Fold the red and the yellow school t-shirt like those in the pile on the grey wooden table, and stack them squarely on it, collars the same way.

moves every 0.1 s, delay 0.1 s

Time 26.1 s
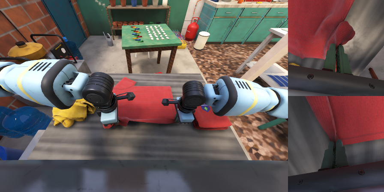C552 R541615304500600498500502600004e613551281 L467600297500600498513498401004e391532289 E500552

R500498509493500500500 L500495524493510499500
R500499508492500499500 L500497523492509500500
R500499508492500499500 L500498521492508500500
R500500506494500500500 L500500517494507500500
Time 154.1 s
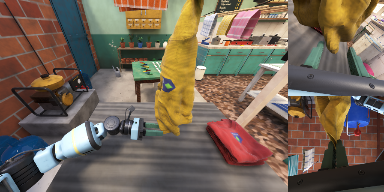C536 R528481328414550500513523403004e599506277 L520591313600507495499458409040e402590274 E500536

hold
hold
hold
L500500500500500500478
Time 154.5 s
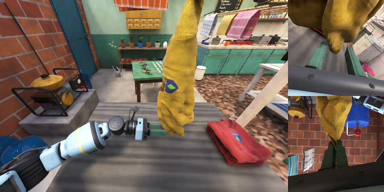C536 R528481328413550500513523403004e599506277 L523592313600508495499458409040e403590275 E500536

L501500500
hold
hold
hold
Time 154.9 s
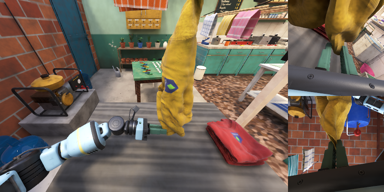C536 R528481328413550500513523403004e599506277 L523592313600508495499458409018e403590275 E500536

hold
L500500500500500500482
hold
hold
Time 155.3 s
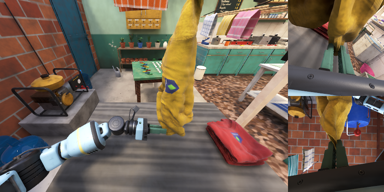C536 R528481328413550500513523403004e599506277 L523592313600508495499458409002e403590275 E500536

hold
hold
hold
hold
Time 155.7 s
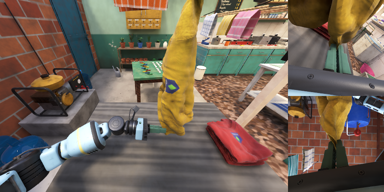C536 R528481328413550500513523403004e599506277 L523592313600508495499458409002e403590275 E500536

hold
hold
hold
R502500500 L495498501501501502500
R506500500 L489497503503501504500
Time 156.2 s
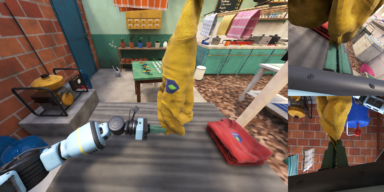C536 R528481328413550500513523403004e600506277 L523592313600508495499458409002e402589275 E500536

R510499500500501500500 L480494505504502507500
R512499499 L473493505505503509500
R514499499501501500500 L468489507507504511500
R516499500501501500500 L466488507508504512500e478467505
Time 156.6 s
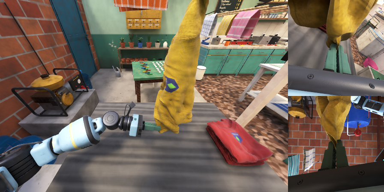C536 R532481328414550501512523403004e602507276 L513589315598519493500464407002e394580277 E500536

R516499500501501500500 L466486509508504513500
R516500500501501500500 L466485509508504513500
R515501502502501500500 L468483508507503512500
R515502503 L468481508507502511500
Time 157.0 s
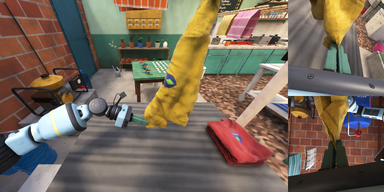C536 R539481328414550504510525404004e605507274 L499583319592538491500475403002e386567277 E500536

R515504504501501500500e508502495 L468480508506502511500e487472498
R516506505502501500500e508502495 L469479509506502511500e488471498
R515506506 L470477509507502511500
R514507506502500500500 L471477508507502511500
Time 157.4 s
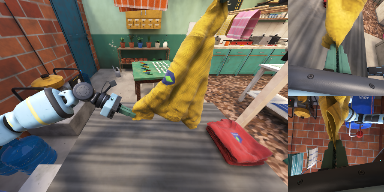C536 R546483330414550506509527404004e608509273 L485574323584553493501485401002e381555277 E500536

R511507506 L471475509506502511500
R510508506502501500500 L472475509506502511500
R510508506 L474473508507501511500
R509508505501501500500 L475473508507500510500
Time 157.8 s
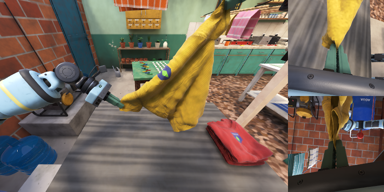C536 R551486332414550508509530405004e610511272 L473563326574567496500495400002e379546276 E500536

R508509504501501500500 L476472508507499510500e498474498
R508509504 L477471508507499511500
R508510504501501501500 L477469508507499511500
R507510505502501501500 L478468508506500510500
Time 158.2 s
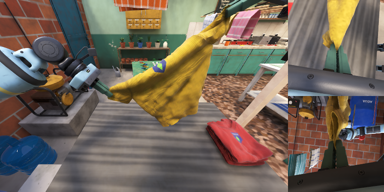C536 R554489334414549509508531405004e612514272 L463551330563577505501505400002e379535275 E500536

R506511505 L480467508506500510500
R504511504501500500500 L481468508507499511500
R502512504501501500500 L482468508507499510500e507475500
R501512505502501500500 L483466508506499510500e508475499
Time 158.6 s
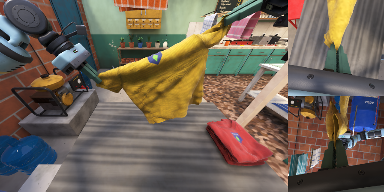C536 R556494336413548511506533406004e615517271 L454537333551585513500515401002e381526276 E500536

R500512505 L484465508506498509500e510474500
R500513505501501500500 L485466508506498509500
R498513504501501500500 L486466508505498508500
R498513504502501500500 L487465508505498508500
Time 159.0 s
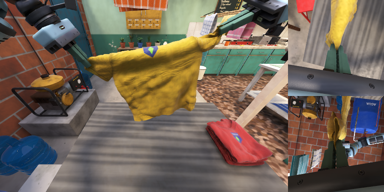C536 R556500338413548513505535407004e616521271 L447523337539590521500523403002e386515276 E500536

R497512504 L489466507505498508500
R497510504 L491470506505498507500
R497509503501500500500 L493477505504498505500
R498506502 L495485504503499503500
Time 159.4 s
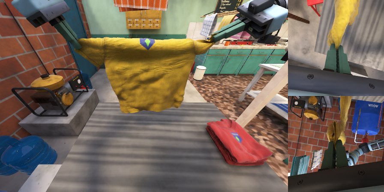C536 R555505340414548515505537407004e617524271 L443509340528592528500529404002e393507276 E500536

R499503501 L498493502501499502500
R500501500
hold
hold
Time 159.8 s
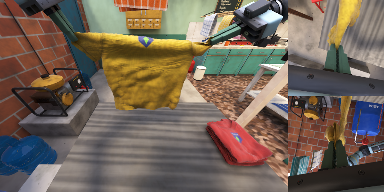C536 R554506341413548515504538407004e618524271 L442506341526592530500531405002e394505276 E500536

hold
hold
hold
R501500500
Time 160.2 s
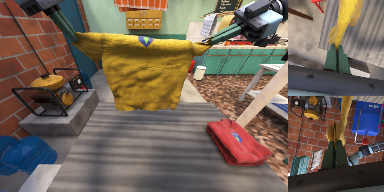C536 R554506341413548515505538407004e618524271 L442506341526592530500531405002e394505276 E500536

hold
hold
hold
hold
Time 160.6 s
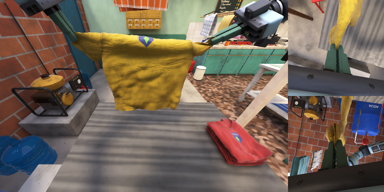C536 R555506341413548515505538407004e618524271 L442506341526592530500531405002e394505276 E500536

hold
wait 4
R500501505501501500500 L499501506502500500500
R501504512502502499500 L499504512503500500500e501500501
R501508520504502497500 L499508521505500500500e502502503
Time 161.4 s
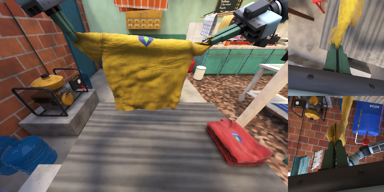C536 R555507343414548517504539408004e617524272 L442507343526591531500532405002e394506277 E500536

R501510527505503496500 L499510527507500500500e503505506
R501513532507503495500 L498513532508500500500e503508507
R501515535507504495500 L498515535509500500500e503509507
R501517535507504495500e485498511 L498517535509500500500
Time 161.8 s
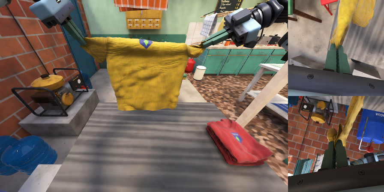C536 R555512356418552525502547412004e611523277 L441512356526587541500542409002e396509279 E500536

R502517534508504495500e486499510 L498518534509500500500
R502518533508504495500e486500510 L498518534509500500500
R502519533507504495500 L498519534509500501500
R502518535508504495500 L498519535509500500500
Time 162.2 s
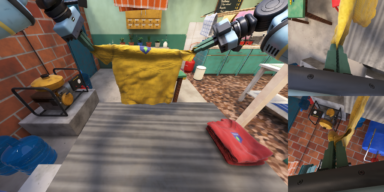C536 R555520370423554535502556417004e604523282 L441520371526582551499553415002e398514282 E500536

R502521537508504495500 L498522536508500500500
R502522536508504494500 L498523536508499500500
R502524533507504494500 L498524533508499500500
R502525524507504495500 L498525525508500500500
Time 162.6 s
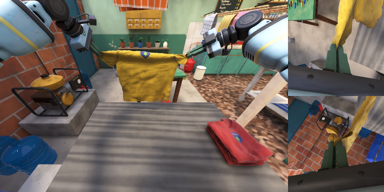C536 R556530385430556544502564423004e593525288 L441530386526575560500562422002e401520287 E500536

R502527514507504496500 L498526514507500500500
R502531501 L499531502e481517494
R501535491 L500535492
R501534483e534519484 L499533484
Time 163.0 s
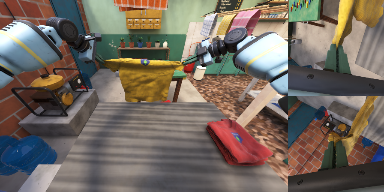C536 R556543387434555550502569427004e600534286 L440543388526572565499567426002e395528286 E500536

R500530478499500501500 L499530480
R500525472498500501500 L499525473499500500500
R500523467 L499522469498500500500
R501520463498500500500 L499520465
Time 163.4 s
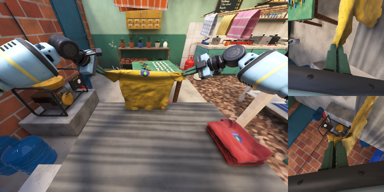C536 R556554377434556550502568427004e614540277 L440554378526572564499567425002e385534280 E500536

R500519461497499500500 L499519463498500500500
R500519463497499500500 L499520464497500500500
R500521465497500501500 L499521467497499500500
R500523466497500501500e520505476 L499523468497499500500
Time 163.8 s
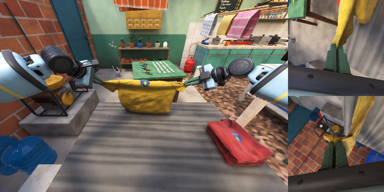C536 R556563363434557548502566425004e624544267 L440562363526574562500565424002e376538273 E500536

R500524466497500500500e518503477 L499524468497500500500
R500523467497500500500e516504478 L499523469497500500500e485505483
R500524467496499500500e515506478 L499525469497500500500e486505483
R500523468497499501500e513503479 L499523470497500500500
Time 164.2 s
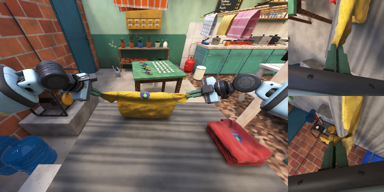C536 R556572350433559546502563422004e631546258 L440572350526576559500562421002e369540266 E500536

R500525467497500501500e512504479 L499525469497500500500
R500523467496500500500 L500523469497500500500
R501523467496500499500 L500524469496500500500
R500522468496501499500 L499523470496500500500
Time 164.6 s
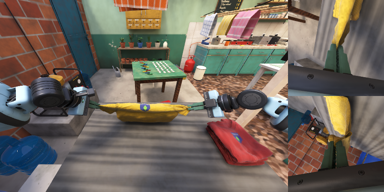C536 R556583337434561544502560420004e636548249 L440583337527579556500558418002e365544259 E500536

R500523467495501499500 L499524470496500500500
R500523467496501499500 L499524470496500500500
R500523468496500499500 L500523470496500501500
R500523469496500499500 L500524470496500501500
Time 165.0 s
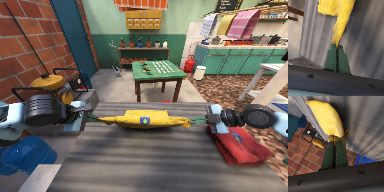C536 R556593323435564541502555417004e639549241 L440593324526582551499553415002e361547253 E500536

R500523469496501499500 L500524470496500500500
R500523469494501499500 L499524470495500500500
R500523468493501498500 L499524469494500500500
R500523469493501498500 L499524469493500500500
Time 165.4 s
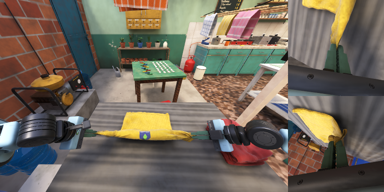C536 R556603310437568537502549413004e641549234 L440603311526585545499547412002e359550248 E500536

R500523469493501498500 L500523470493500500500e497501492
R500522472492501497500 L500522472492500500500
R500519475491501497500 L500520475491500500500
R500515481492501498500 L499516480491500500500
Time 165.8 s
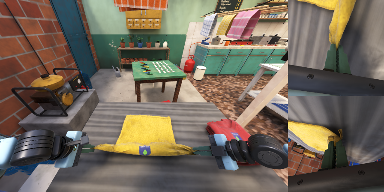C536 R555612298440574530502538408004e642550230 L440613299527590535499537407002e357551245 E500536

R500510487494500498500 L499510487494500501500
R501506493 L500505493
L500502498499500500500
hold
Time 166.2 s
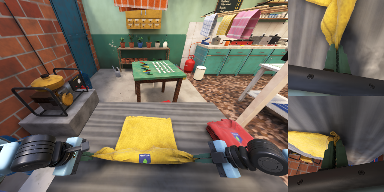C536 R556615294441577526502533406004e642550230 L440615295526592530499532405002e357551245 E500536

hold
hold
E500504
E500522
E500548
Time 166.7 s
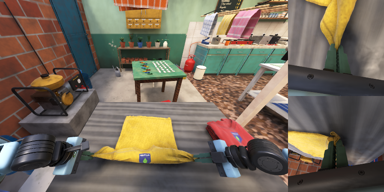C537 R556615295441577526502533406004e642550230 L440615296526592530499532405002e357551245 E500537

E500568
E500567
E500546
hold
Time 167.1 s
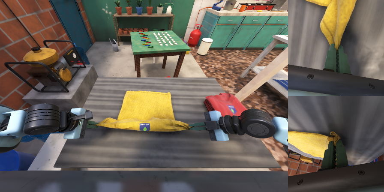C552 R556609299441577526502533406004e642544234 L440609300526592530499532405002e357545249 E500552

L500500500
hold
hold
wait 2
R501506498 L500505498499500500500
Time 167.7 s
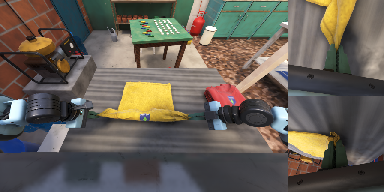C554 R556609299441577526502533406004e642544235 L440609300526592531499532405002e357545249 E500554

R502511497499500499500 L500511496
R502514497 L500514496499499500500
R501513497 L500514496
R500511497 L500511497
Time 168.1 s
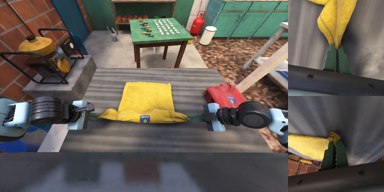C554 R556613298442577525503532405004e642545236 L440613299526592530500531405002e358547249 E500554

R500507498500500500510 L500507498500500500512
hold
R501500500500500500523 L500500500500500500528
R500498500 L500498500
